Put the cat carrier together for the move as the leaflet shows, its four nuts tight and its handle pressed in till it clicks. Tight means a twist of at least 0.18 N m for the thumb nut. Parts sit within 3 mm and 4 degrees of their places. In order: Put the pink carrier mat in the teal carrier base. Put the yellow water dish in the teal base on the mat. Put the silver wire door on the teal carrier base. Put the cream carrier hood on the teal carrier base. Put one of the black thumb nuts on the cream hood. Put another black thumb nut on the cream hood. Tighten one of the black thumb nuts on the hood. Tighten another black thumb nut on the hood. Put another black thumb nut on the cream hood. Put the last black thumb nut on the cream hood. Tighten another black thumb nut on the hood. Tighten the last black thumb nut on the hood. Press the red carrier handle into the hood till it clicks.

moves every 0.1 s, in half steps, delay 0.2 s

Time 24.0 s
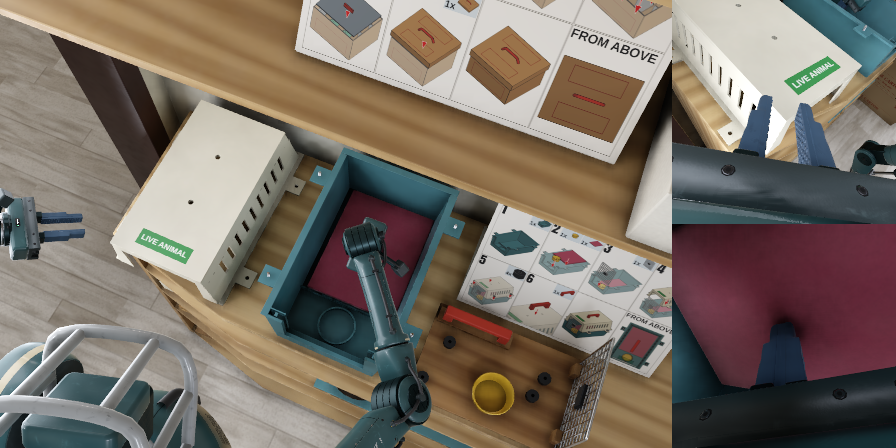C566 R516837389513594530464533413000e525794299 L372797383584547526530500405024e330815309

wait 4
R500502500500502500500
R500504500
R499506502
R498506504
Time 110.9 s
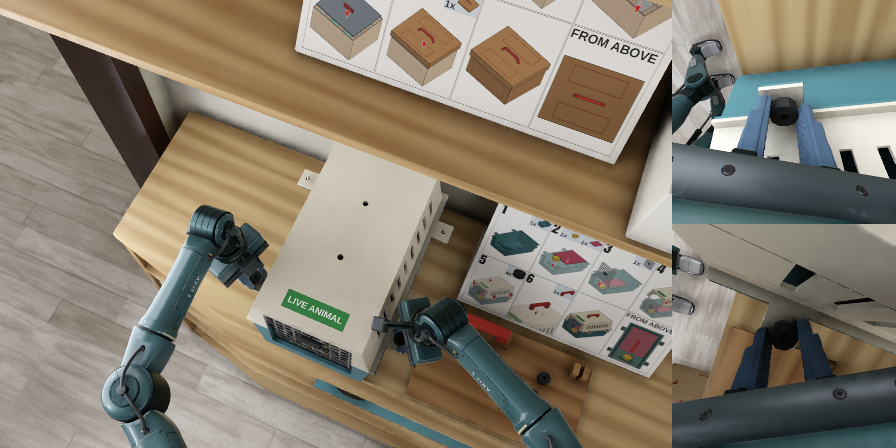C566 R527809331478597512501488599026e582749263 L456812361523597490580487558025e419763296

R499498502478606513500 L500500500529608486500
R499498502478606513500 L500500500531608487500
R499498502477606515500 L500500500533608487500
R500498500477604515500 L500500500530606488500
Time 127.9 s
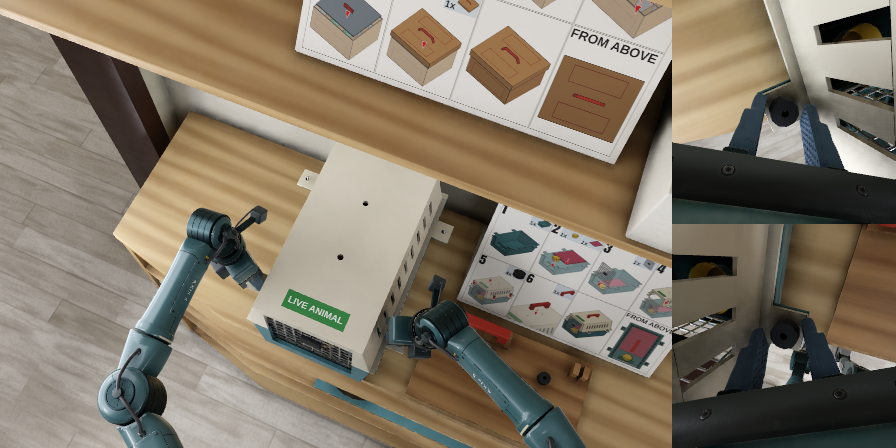C566 R527808331476596514597524499034e582744262 L456812361526596492554479419034e418763295

R500502500
hold
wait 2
R500500500489540504480 L500500500511542496480
R500500500478578509500 L500500500522582495500
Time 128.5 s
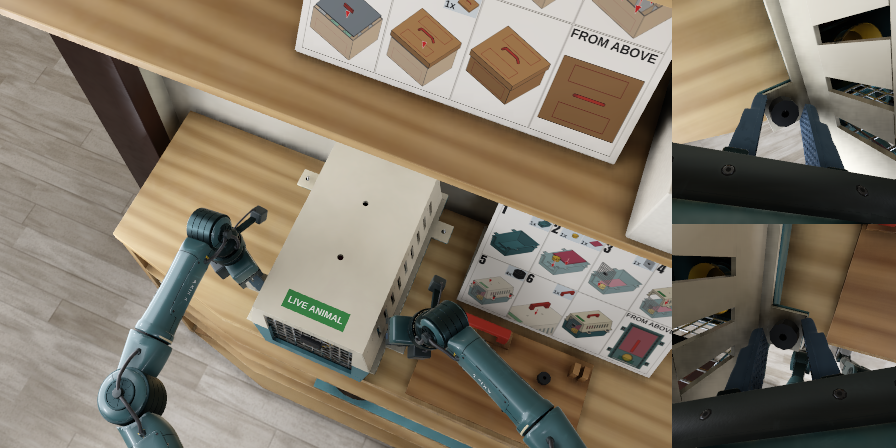C566 R527809332476596514597524499034e582744262 L456812361526596492554479419034e418763295

R500500500474592512500 L500500500527596495500
R498500499475592514500 L500500500526598493500
R498500499475594514500 L500500500524600492500
R498500499474594512500 L500500500523598494500
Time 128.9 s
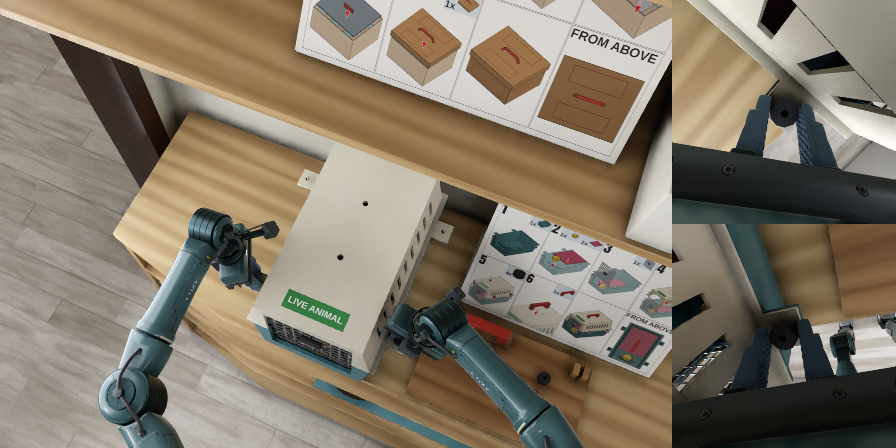C566 R527809331476596512574526437027e580743262 L456812361525597492490495401024e418764295

R500500500475594510500 L500500500524600492500
R500500500508472497500 L500500500493470501500
R502500501519432494500
hold
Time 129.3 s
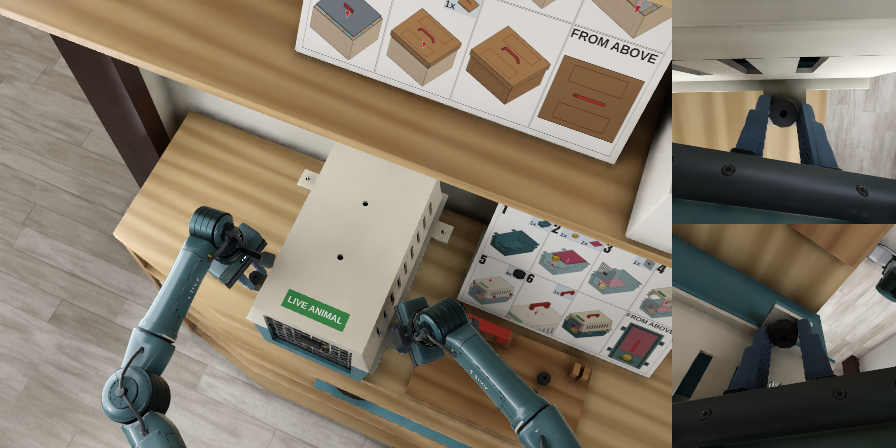C566 R527809331477597511545521413026e579742262 L456812361524597491451504413026e419764295

hold
hold
R501502503498512504500 L499502502504512500500
R501502503496522504500 L499502502505522498500
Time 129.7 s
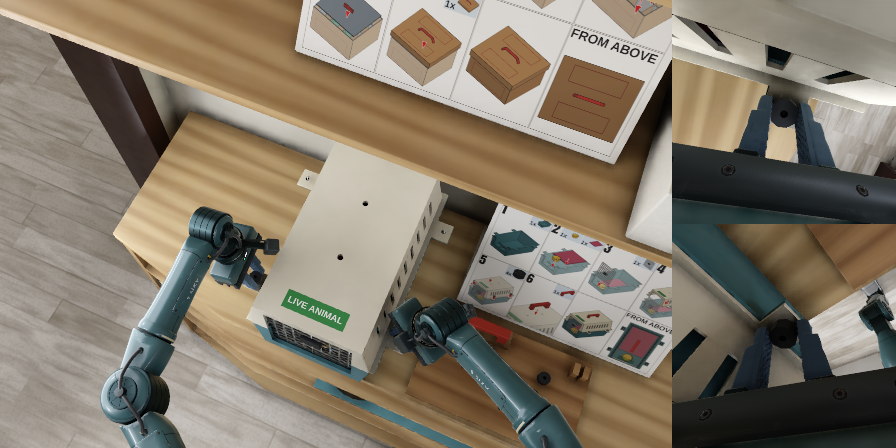C566 R527809331476596512557523421026e580743262 L456812361524597491467500406023e419764295

R501502503498516504500 L500502500505518498500
L500502500
hold
hold
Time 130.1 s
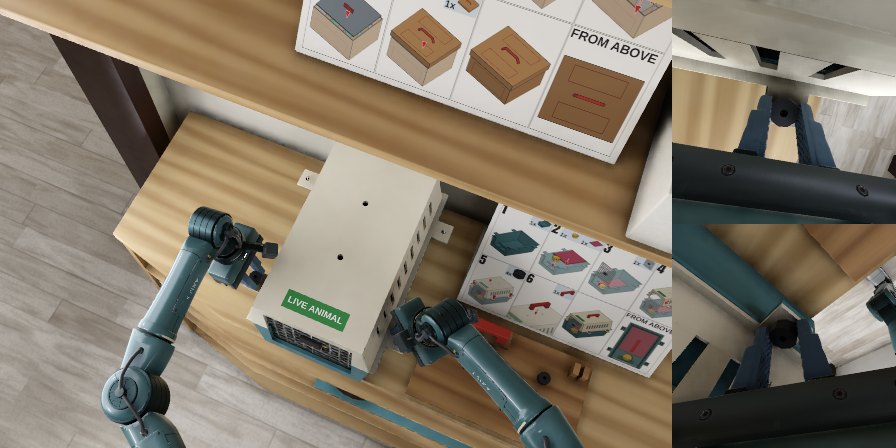C566 R527809331475596512548523415025e580742262 L456812361524597491459502409024e419764295

R502502501489544504500
R502502501478590509500
R500502500474606512500
R500502500474608512500
R499500502474608512500
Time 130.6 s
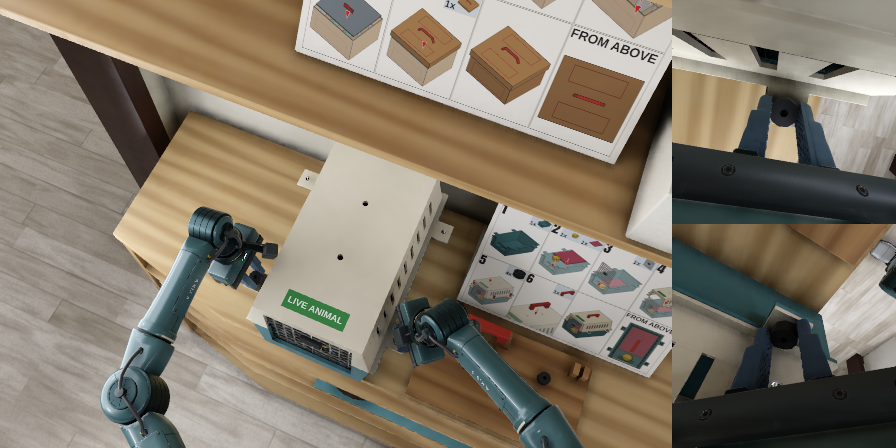C566 R527809331476596512508515401025e579740262 L456812361524597491458502409024e419764295

R500500500503490499500 L500500500500500500500
hold
hold
hold
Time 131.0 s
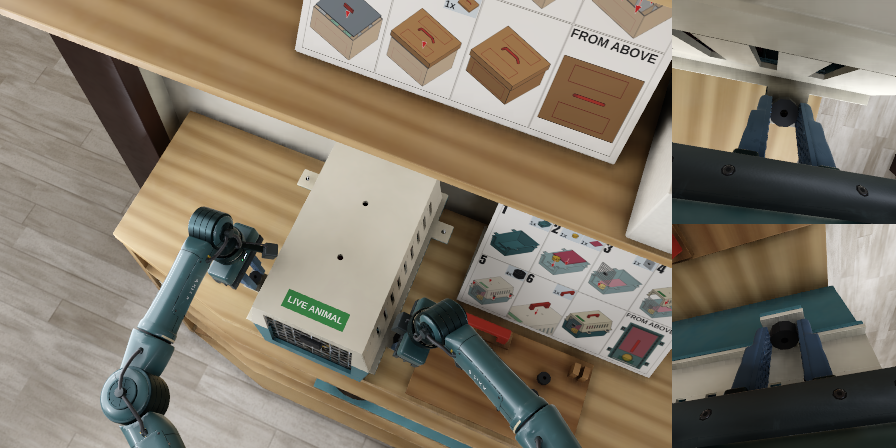C566 R527809331477596512481508402025e579740262 L456812361524597491458502409024e418764295

hold
R499500502498512499500
R497500501496522500500
R496500503497518501500
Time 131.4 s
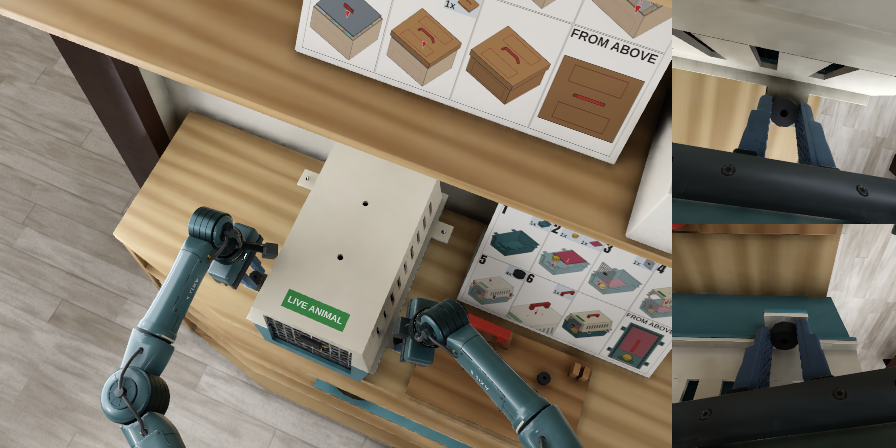C566 R527809331477597512480508402024e578740262 L456812361524597491458502409024e418764295

hold
hold
R499500502499514502500
R499500502496524503500
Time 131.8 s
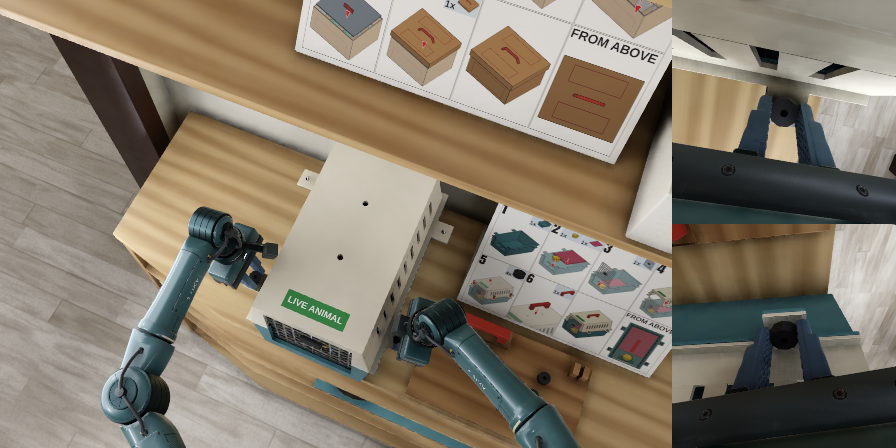C566 R527809331478597512474506404025e578739262 L456812361524597491459502409024e419764295

R499500502496518503500
hold
hold
R499500502499514502500
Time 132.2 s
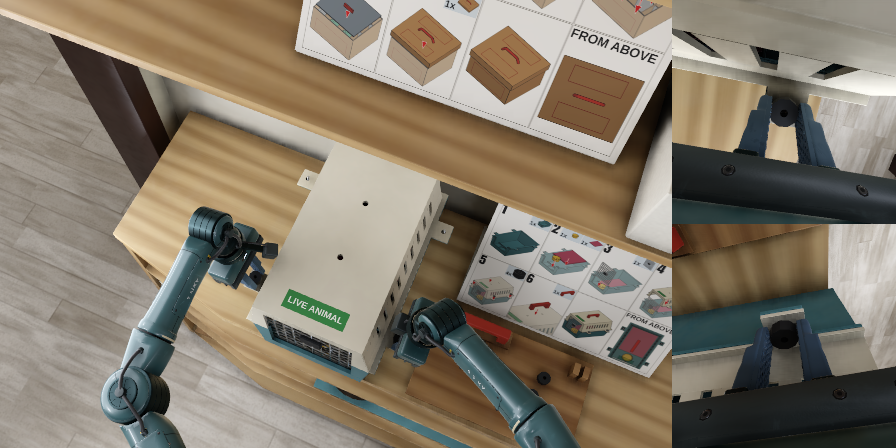C566 R527809331478597512464503407025e577739262 L456812361524597491459502409024e419764295

R499500502496522503500
R501500503497516501500
hold
hold
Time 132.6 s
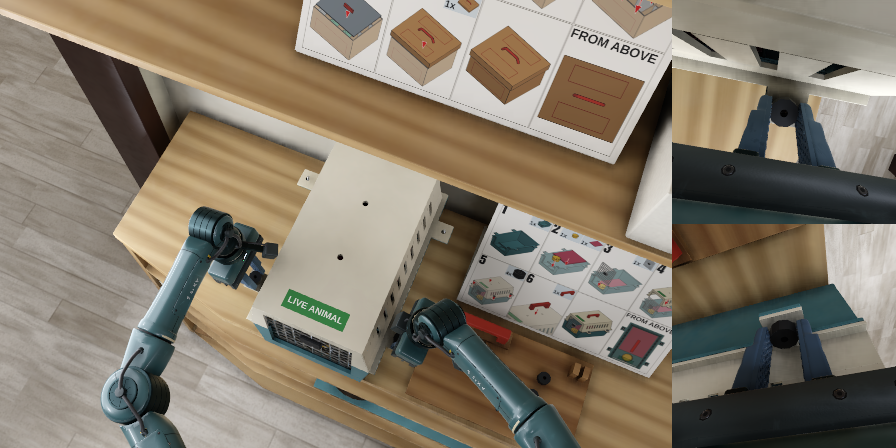C566 R527809331478597513455501411025e577738262 L456812361524597491459502409024e419764295

R499500502511458496510
R499500502520414492509
R502500501523396489500
R500500500526396488500
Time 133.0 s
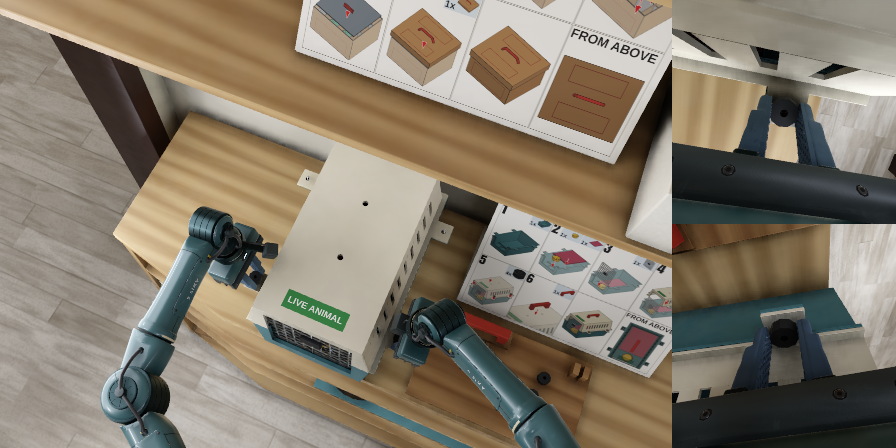C566 R527809332477597512484509402034e578740262 L456812361524597491459502409024e419764295

R500500500526398488500
R500500500526396488500
R500502500526398488500
R498500499527396487500
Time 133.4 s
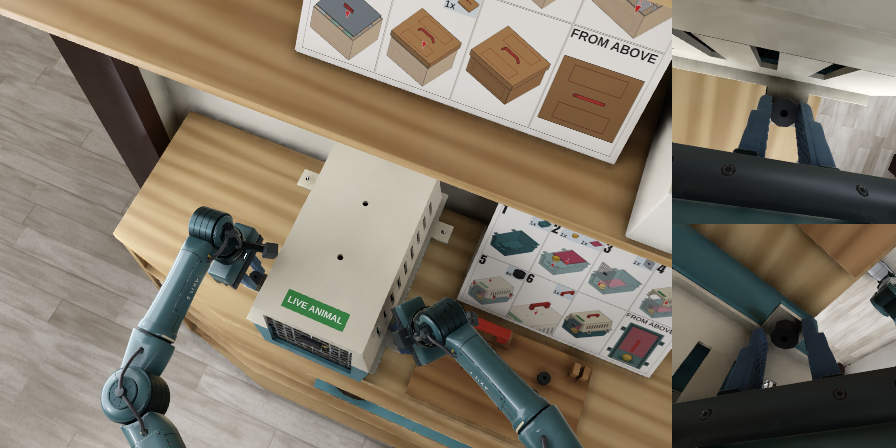C566 R527809332477596512559524423034e580743262 L456812361524597491459502409024e419764295

R498500499529396486500
R500500500527404487500
R502500501517442493500
hold
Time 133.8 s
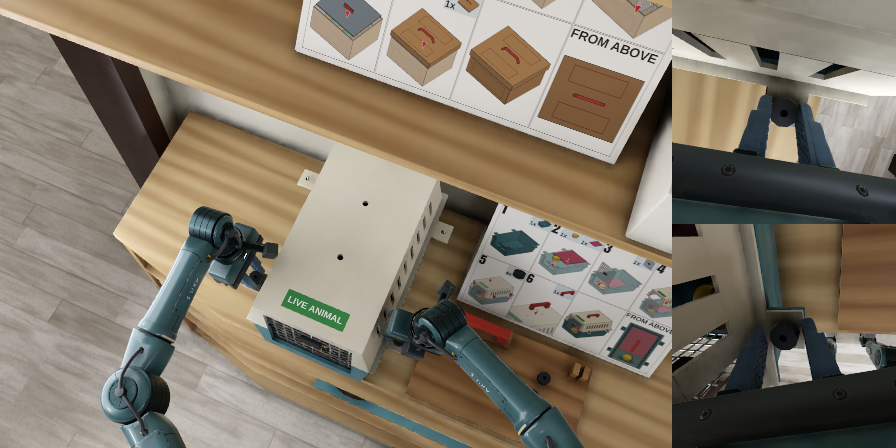C566 R527809332477596514596524490034e582746262 L456812361524597491459502409024e419764295

R498500499
R498500499500500500500
R500500500497508501480
R500500500486546506500
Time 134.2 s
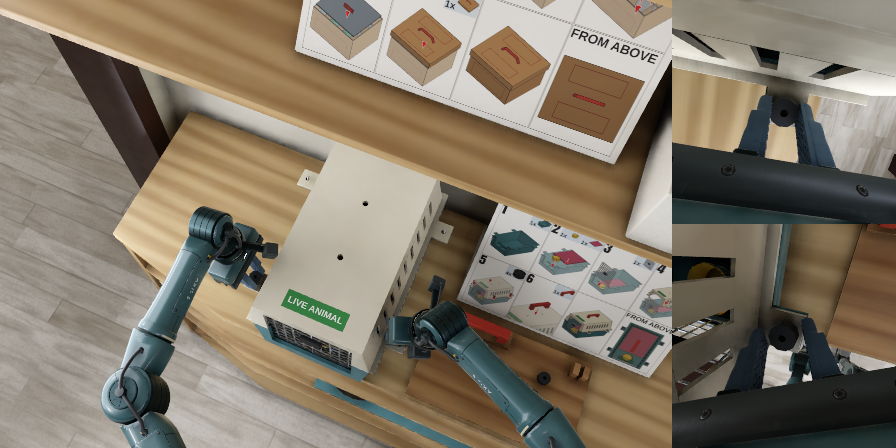C566 R527809332477596515597524500034e583746262 L456812361524597491459502409024e419764295

R500500500476588513500e488484501
R500500500471608514500
R500498500471608514500
R500500500509466496500 L500500500500500500500
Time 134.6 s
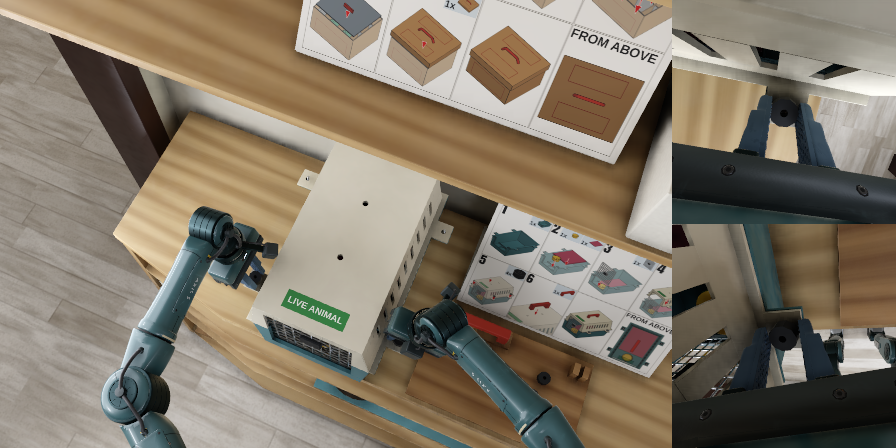C566 R527809332477596513580526446028e581743262 L456812361524597491459502409024e419764295

hold
hold
hold
hold
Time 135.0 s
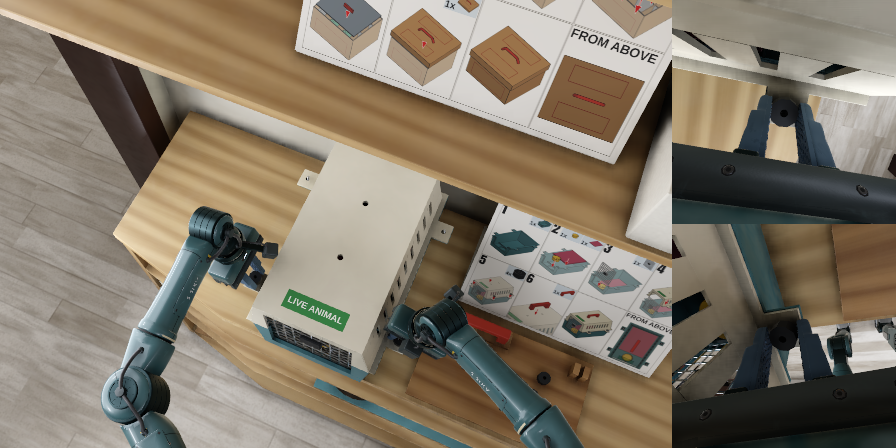C566 R527809332477596513588526460025e581744262 L456812361524597491459502409024e419764295

R500500500499512502500
R498500499496520504500
R498500499496516504500
hold
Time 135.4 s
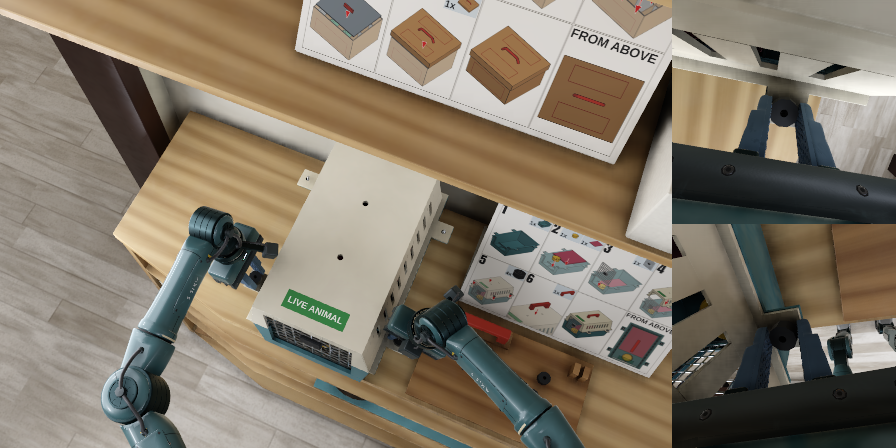C566 R527809332477596514584527453025e581744262 L456812361524597491459502409024e419764295

hold
R498500499496512503500
R500500500494520504500
R500500500496516504500
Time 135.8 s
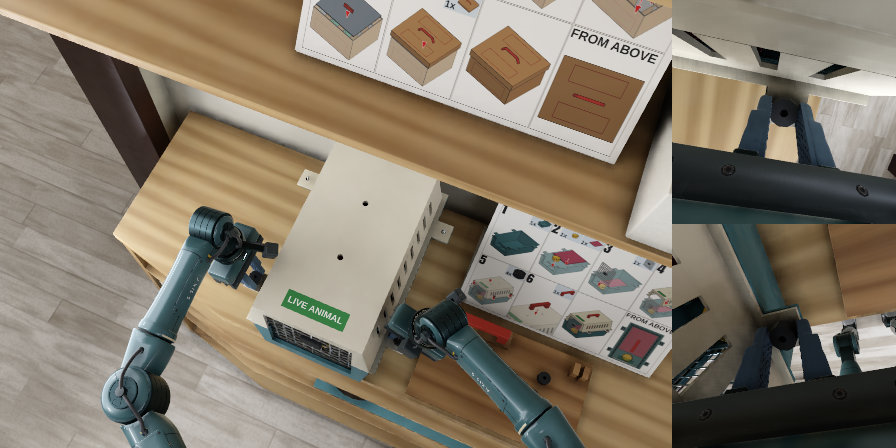C566 R527809332477596513581527448025e581744262 L456812361524597491459502409024e419764295

hold
hold
R500500500496512503500
R500500500494522504500
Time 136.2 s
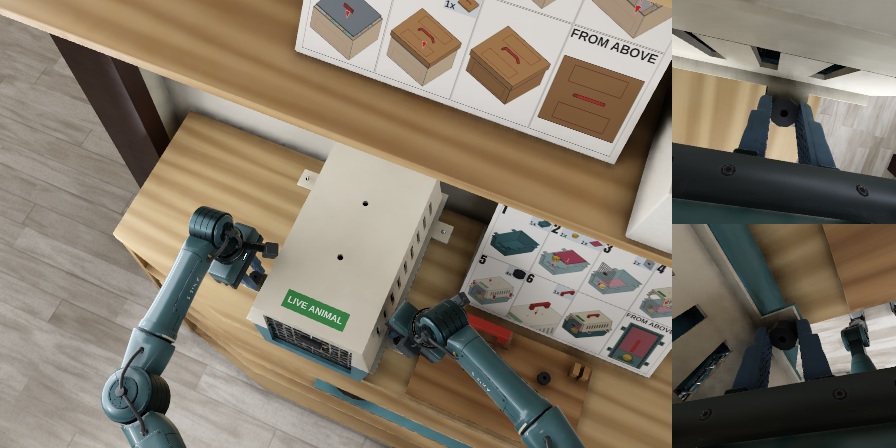C566 R527809332476596513577527442025e581744262 L456812361524597491459502409024e419764295

hold
R500500500497506501500
hold
hold
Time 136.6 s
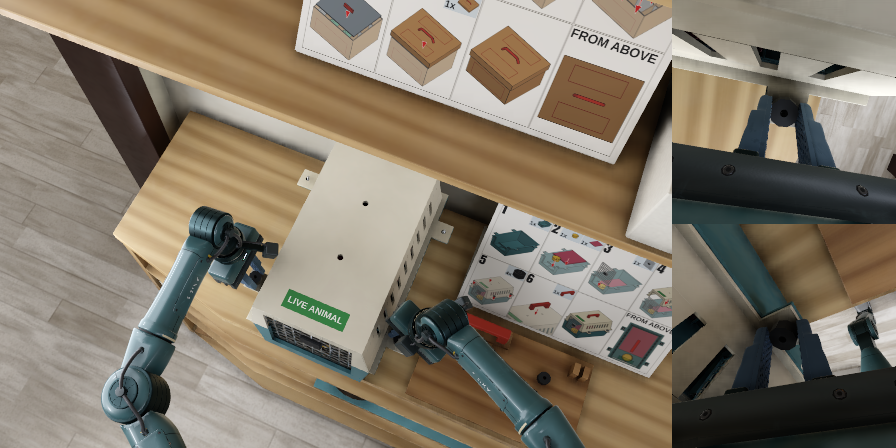C566 R527809331476596513571526435025e581743262 L456812361524597491459502409024e419764295

R500500500488544505500
R500500500478584509500
R500500500475598510500
R500500500475600510500
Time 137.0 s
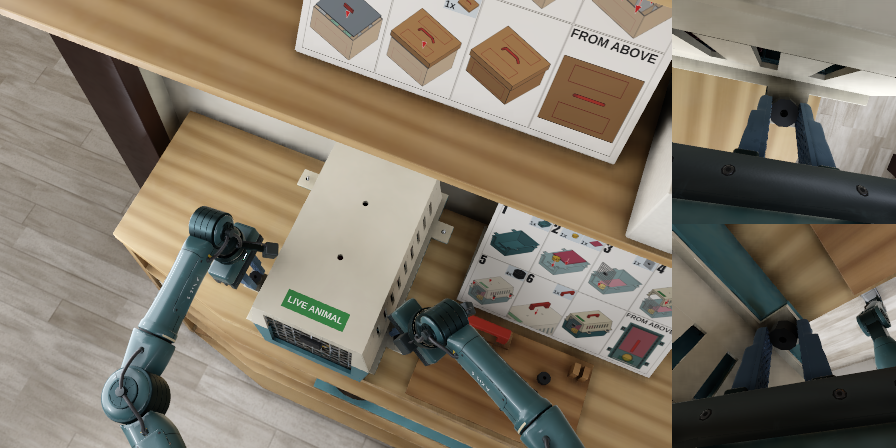C566 R527809331477596512547522414027e580743262 L456812361524597491459502409024e419764295

R498500499476602513500
R500500500479600512500
R500500500479600512500
R500500500480594513500
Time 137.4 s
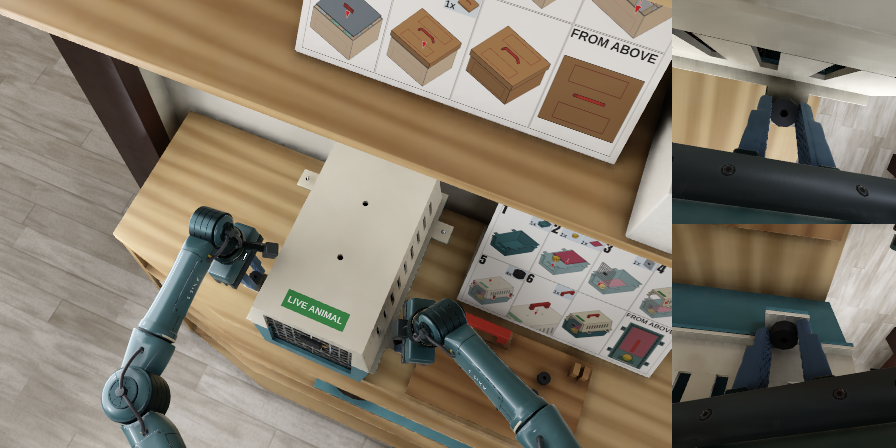C566 R527809331478597512475507403025e578740262 L456812361524597491459502409024e419764295

R500500500489558508500
R500500500496522503500
hold
hold
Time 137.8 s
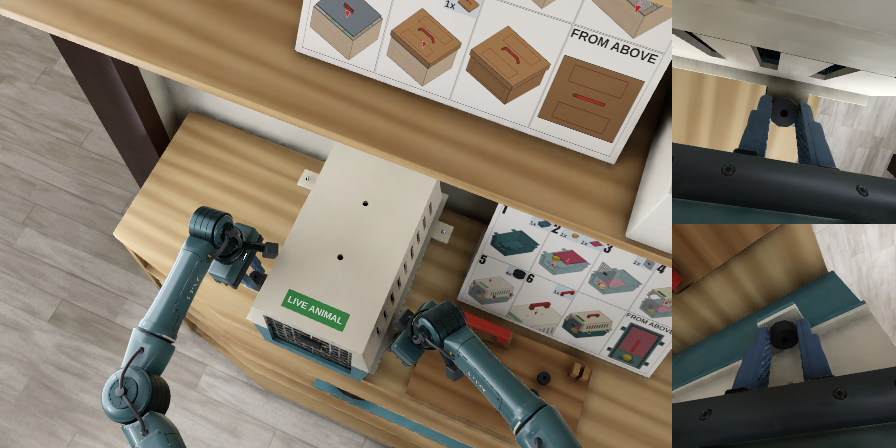C566 R527809331478596514435496424025e578737262 L456812361524597491459502409024e419764295

R500500500507460495510
R499500502516418490509
R500500500519404489500
R500500500521402490500
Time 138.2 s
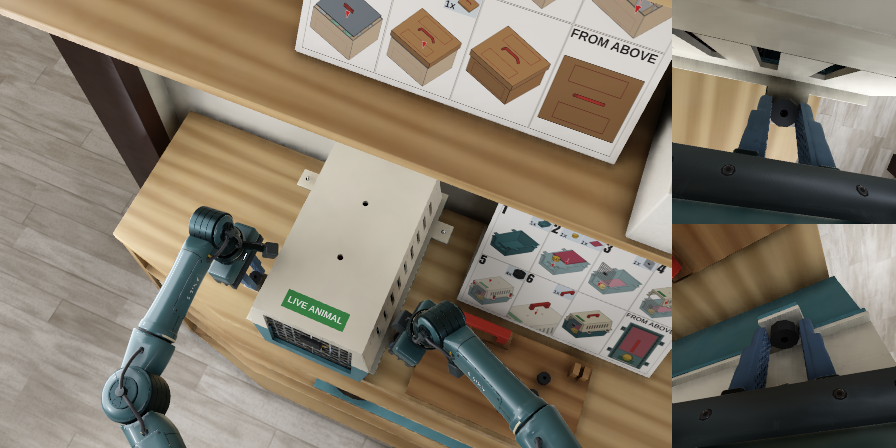C566 R527809331478597513460503408035e578739262 L456812361524597491459502409024e419764295

R500500500523402489500
R500500500525404490500e507504499
R500500500525404490500
R500500500526404488500
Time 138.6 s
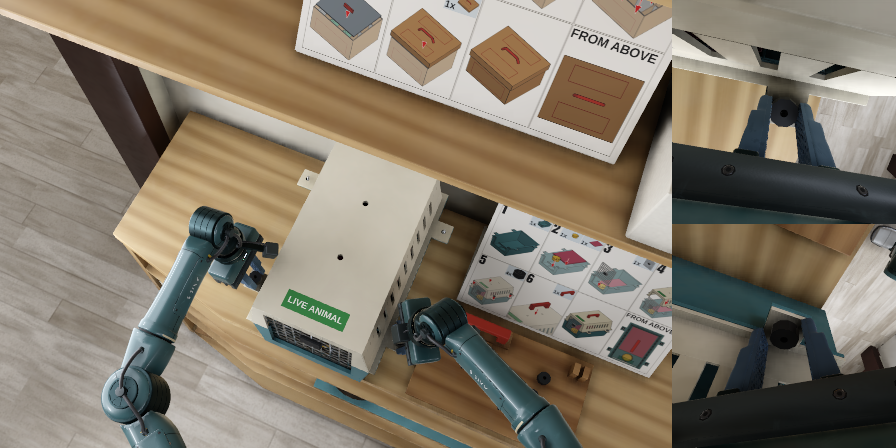C566 R527809331476596512533520408034e580742262 L456812361524597491459502409024e419764295

R500500500526402488500
R500500500527404487500
R500500500527406487500
R498500499524410487500
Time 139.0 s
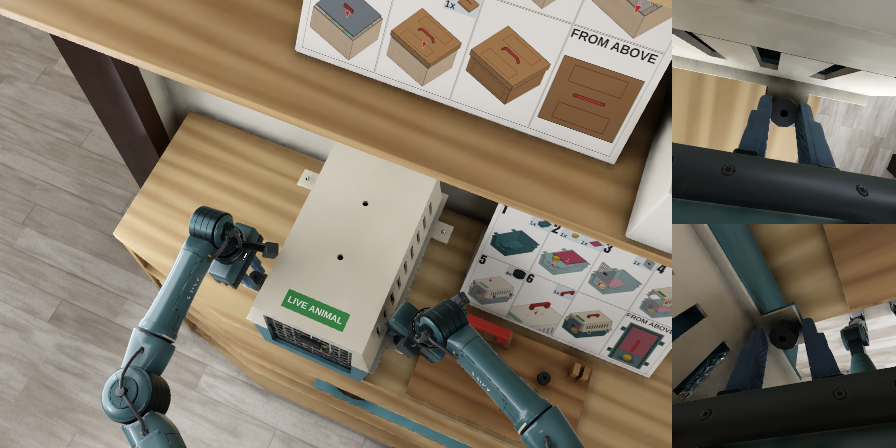C566 R527809331476596513587527458034e581744262 L456812361524597491459502409024e419764295

R500500500515444492500
R500500500506480496500
hold
hold
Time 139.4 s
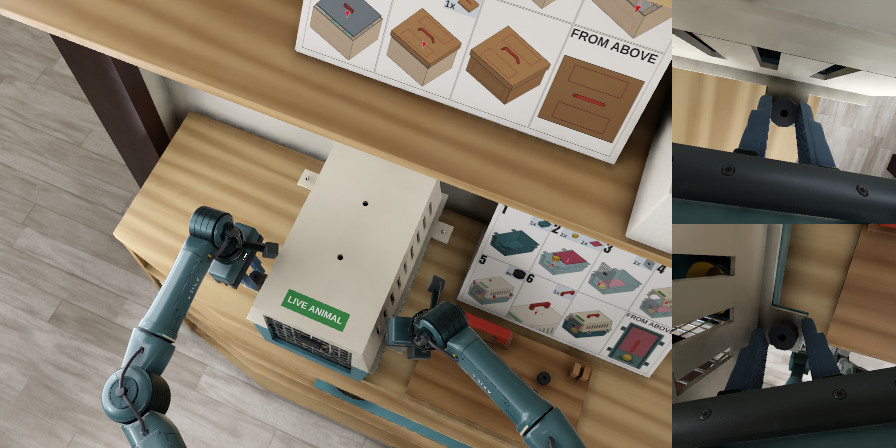C566 R527809331477596515597523502034e582745262 L456812361524597491459502409024e419764295

R500500500487548507480
R500500500473596513500
R500500500470612516500
R500500500470614516500
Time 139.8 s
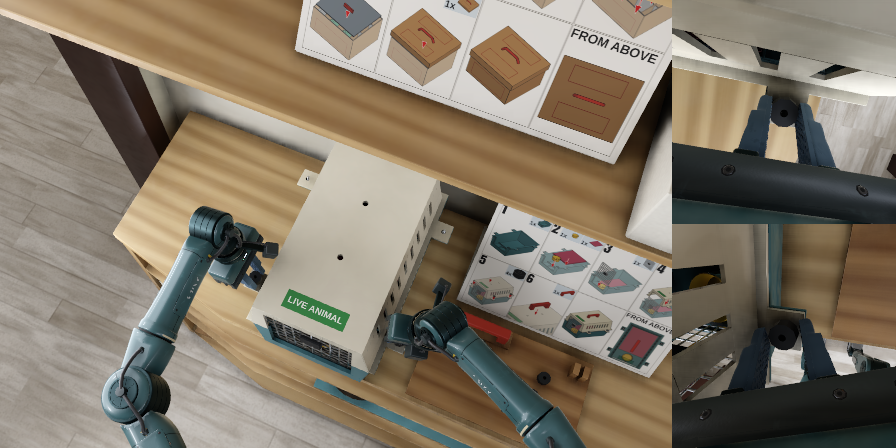C566 R527809331477596514590526466028e582744262 L456812361524597491459502409024e419764295

R500500500501496498500 L500500500500500500500
R500500500515444492500
hold
hold
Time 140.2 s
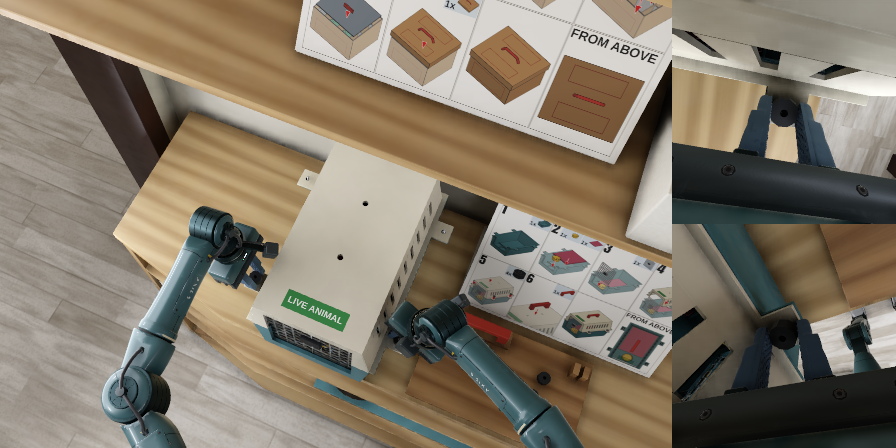C566 R527809331477596513582526449026e581744262 L456812361524597491459502409024e419764295

hold
R500500500496510503500
R502498501493520505500
R500498500494516504500
hold
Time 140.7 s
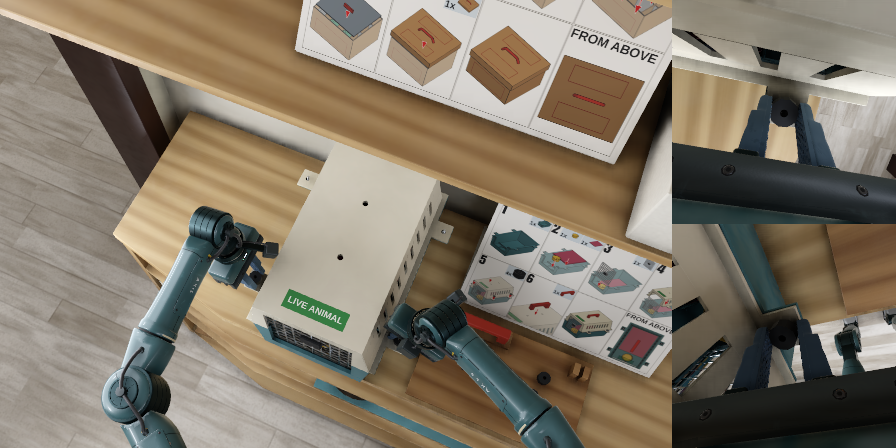C566 R527809331477596513579526445025e581744262 L456812361524597491459501409024e419764295

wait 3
R502498501
hold
hold
R502496501496514503500
R502496501496522504500
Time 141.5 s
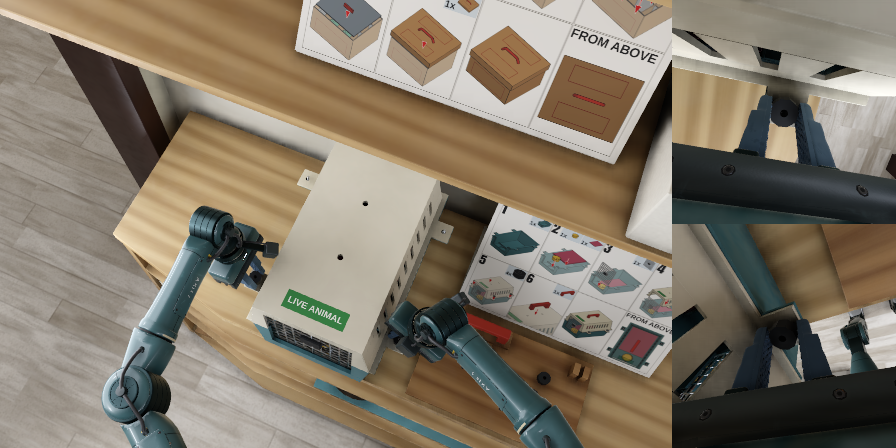C566 R527809331476596512577526441025e581744262 L456812361524597491459501409024e419764295

R502496501496516503500
hold
R502498501499504502500
hold
